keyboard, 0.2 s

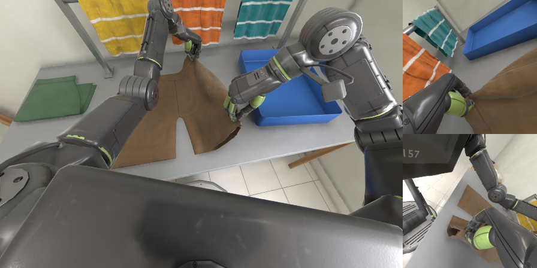R 105 319 227, 0 100 -2, -100 0 -6, 0, tips 16 47 121, 21 58 126, 5 55 125, -13 51 122, -28 52 109. L -36 398 607, -1 100 0, -85 -1 -53, 0, tips 14 -43 122, 16 -58 125, 4 -57 126, -13 -51 121, -27 -52 109. Base. Head 10 62. Camera 507, 0 88 47, 100 0 0

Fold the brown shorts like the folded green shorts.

R> a22 r19 s5 L> a7 r8 s1
